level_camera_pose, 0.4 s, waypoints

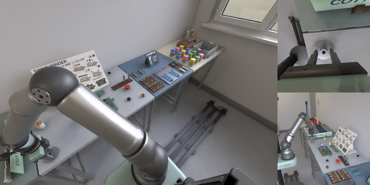R -477 654 164, 0 100 0, -63 0 77, 41. Base. Camera 675, 0 73 68, 100 0 0
R381663291500600500437500577041 B500500500

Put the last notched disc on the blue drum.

R381664291500600500437500578041
